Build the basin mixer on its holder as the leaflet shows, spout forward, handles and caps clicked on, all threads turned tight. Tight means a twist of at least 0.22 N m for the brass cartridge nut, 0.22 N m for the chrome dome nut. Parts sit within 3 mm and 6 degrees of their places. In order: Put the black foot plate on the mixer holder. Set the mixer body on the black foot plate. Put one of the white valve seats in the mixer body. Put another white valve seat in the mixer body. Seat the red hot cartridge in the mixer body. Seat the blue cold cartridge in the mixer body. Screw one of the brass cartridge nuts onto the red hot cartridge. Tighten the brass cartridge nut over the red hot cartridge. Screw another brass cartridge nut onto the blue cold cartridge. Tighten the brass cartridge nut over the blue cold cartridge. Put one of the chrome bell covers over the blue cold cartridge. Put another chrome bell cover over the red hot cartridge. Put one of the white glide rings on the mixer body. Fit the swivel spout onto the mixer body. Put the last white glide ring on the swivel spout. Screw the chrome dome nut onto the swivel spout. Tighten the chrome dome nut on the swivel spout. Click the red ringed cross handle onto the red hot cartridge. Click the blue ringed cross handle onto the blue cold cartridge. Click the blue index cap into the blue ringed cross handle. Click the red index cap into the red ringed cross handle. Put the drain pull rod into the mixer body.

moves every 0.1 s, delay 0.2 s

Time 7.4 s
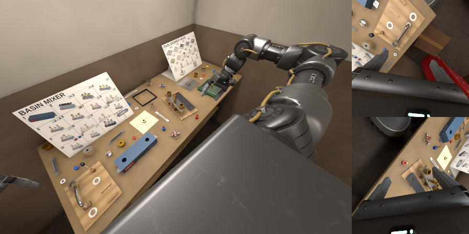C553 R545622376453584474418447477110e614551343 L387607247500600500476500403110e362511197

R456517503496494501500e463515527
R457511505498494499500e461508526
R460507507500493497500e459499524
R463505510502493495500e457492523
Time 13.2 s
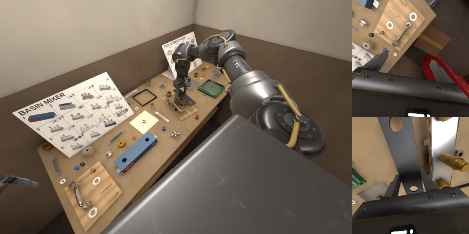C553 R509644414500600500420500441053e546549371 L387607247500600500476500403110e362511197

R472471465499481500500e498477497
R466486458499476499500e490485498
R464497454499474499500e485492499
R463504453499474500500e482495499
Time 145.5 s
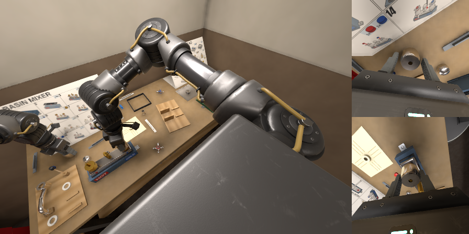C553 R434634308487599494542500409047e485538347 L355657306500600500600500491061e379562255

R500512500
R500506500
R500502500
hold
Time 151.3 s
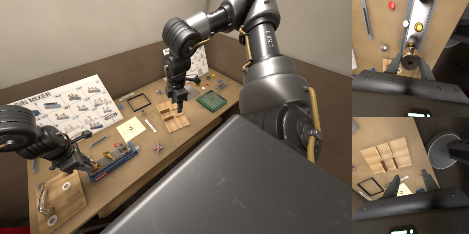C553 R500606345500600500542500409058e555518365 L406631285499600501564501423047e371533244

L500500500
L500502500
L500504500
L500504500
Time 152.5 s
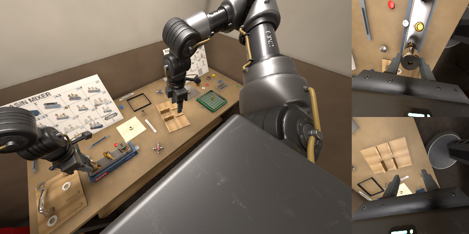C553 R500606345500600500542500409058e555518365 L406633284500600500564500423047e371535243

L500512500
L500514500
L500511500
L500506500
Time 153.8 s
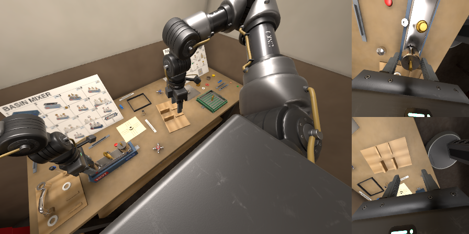C553 R500607345500600500542500409058e555518365 L406640284500600500564500423057e371539245

L500473499
L499464499500499500500
L495468497500493500490
L489485494500483500500
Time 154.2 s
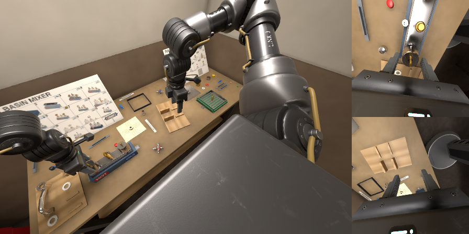C553 R500607345500600500542500409058e555518365 L406634284500600501564501423057e371535244

L480502490500473500500
L474511487500466500500
L471514485500462500500
L471515484500460500500e486512478
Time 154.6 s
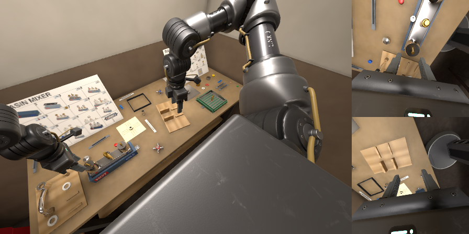C553 R500607345500600500542500409058e554518365 L401627282500600501579501439047e368531238

L471515484500459500500
L471515485500459500500
L471515485500460500500
L470515485500460500500
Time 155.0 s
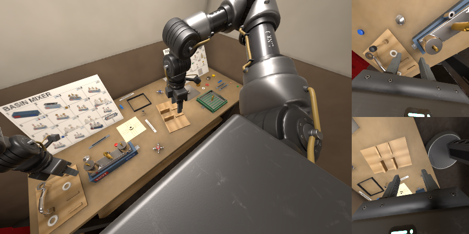C553 R500607345500600500542500409058e555518365 L390633276500600500599501489047e362536229

L472514485500462500500
L475513487500466500500
L482515490500475500500
L490519495500486500500e498510496
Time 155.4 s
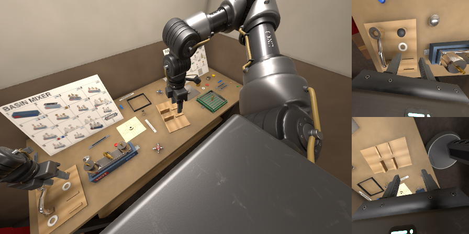C553 R501607345500600500542500409058e555519365 L378639270500600500590500544047e358542220

L497517498500495500500e501508503
Le500504501
L501502501
L501500500
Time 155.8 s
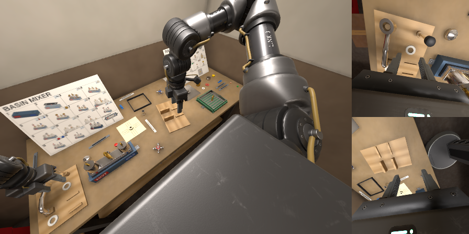C553 R501606345500600500542500409058e555518365 L373646267500600500577500564047e357547217

hold
L500501500
L500507500
L500515500
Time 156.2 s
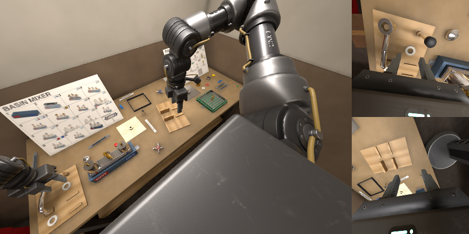C553 R500606345500600500542500409058e555518365 L373646267500600500577500564047e357547217

L500524500
L499529501
L499526500
L500517500
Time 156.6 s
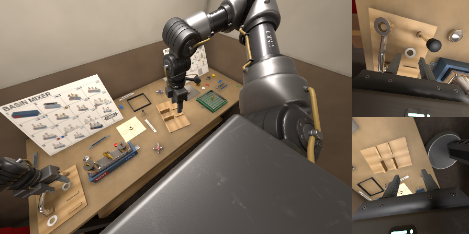C553 R500606345500600500542500409058e555518365 L373652267500600500577500564047e357551218

L500508500
hold
hold
hold
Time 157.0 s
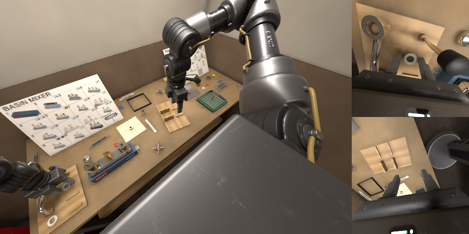C553 R500606345500600500542500409058e555518365 L373659267500600500577500564047e358556219

L500499500500499500479
hold
L500499500500500500500
hold
hold
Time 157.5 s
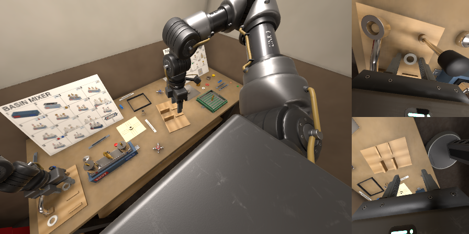C553 R500606345500600500542500409058e555518365 L373659267500600500576500565047e357556219

hold
L501499500500500500490
L501492500500500500490
L501482500500500500490
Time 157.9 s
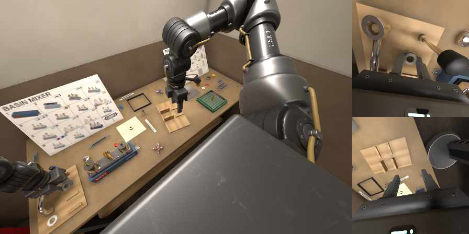C553 R500606345500600500542500409058e555518365 L373659267500600500576500564032e357556219

L503467501
L507455503500501500500e500469498
L514450508500503500500e504465506
L521453513499504500500
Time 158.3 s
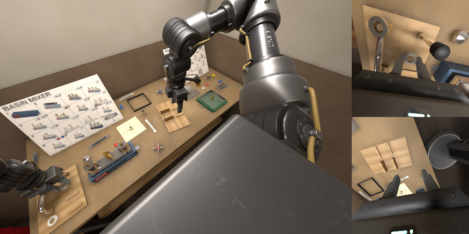C553 R501606345500600500542500409058e555518365 L374653268500600500576500564032e357552218

L529460518499505500500
L536467522500505500500
L541475524500506500500
L543480526500507500500e522478538
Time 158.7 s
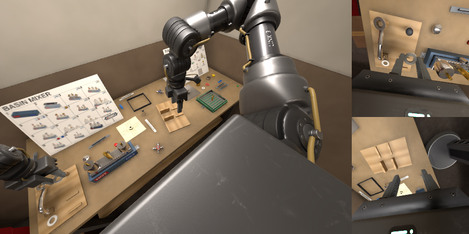C553 R500606345500600500542500409058e555518365 L381633273500600500580500561032e359539222

L544483527500507499500e527474540
L545483527500507500500
L545484526500507500500
L544485526500507500500
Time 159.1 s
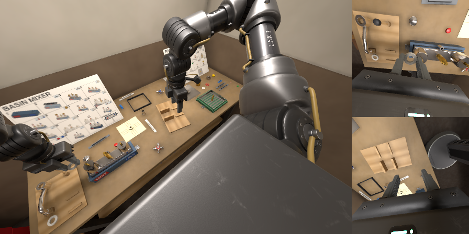C553 R500606345500600500542500409058e555518365 L398625283500600500585500553032e368530237

L538488523500506499500
L530493518500505499500
L518504511500503500500
L508512505
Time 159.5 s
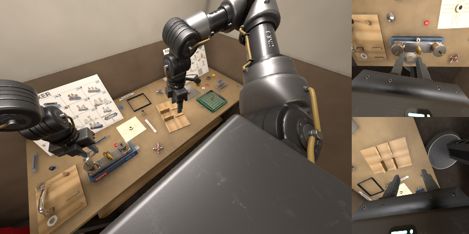C553 R500606345500600500542500409058e555518365 L415619293500600500589500545032e379526251

L501511501
hold
hold
hold
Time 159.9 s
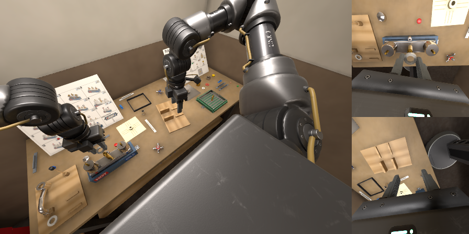C553 R500606345500600500542500409058e555518365 L420621296500600500591500543032e382528255

hold
L500509500
L499518499
L499524499
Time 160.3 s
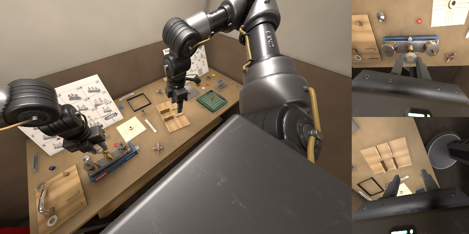C553 R500606345500600500542500409058e555518365 L420622296500600500591500542032e382528255

L500523500e501514505
L501516500
L500510500
L500510500
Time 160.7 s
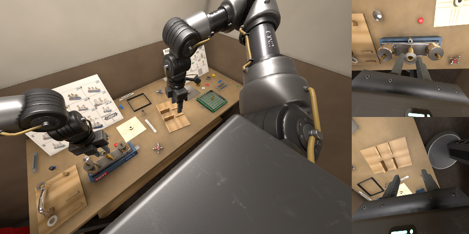C553 R501606345500600500542500409058e555518365 L420630296500600500591500542032e382534257

L500516500
L500523500
L500526500
L500521500
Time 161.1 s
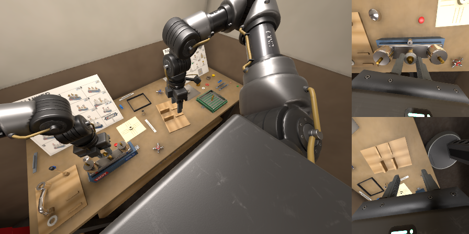C553 R500606345500600500542500409058e555518365 L420635296500600500590500543032e382537258

L500511499
L500504499
hold
hold
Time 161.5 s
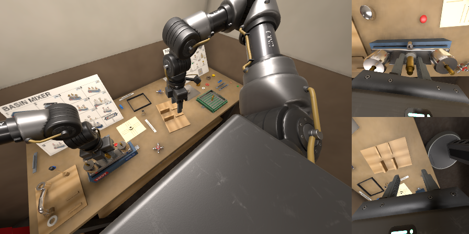C553 R500606345500600500542500409058e555518364 L420643296500600500591500543032e383544259

hold
L500500500500500500511
hold
hold
hold
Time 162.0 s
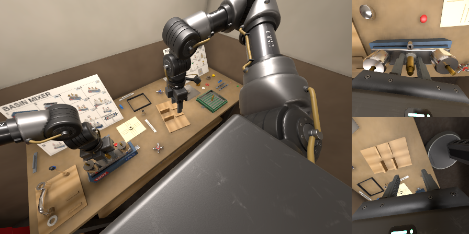C553 R500606345500600500542500409058e555518365 L420643296500600500591500543033e382544259

L500495500
L500485500
L500469500
L500454499
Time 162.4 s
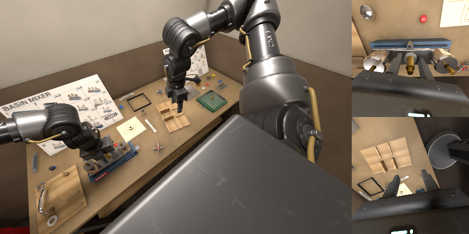C553 R500606345500600500542500409058e555518365 L420642296500600500591500543043e382543259

L493450497500499500504e496461486
L481460492500498500500
L467477486500497500500
L454495481499496500500
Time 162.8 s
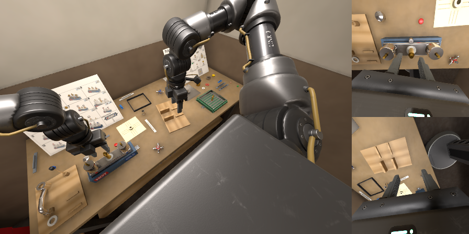C553 R500606345500600500542500409058e555518365 L418625296499600500590500543046e381532256

L447506477499495499500
L445510476500494500500
L446510477500494500500e475505461
L446510477500494500500
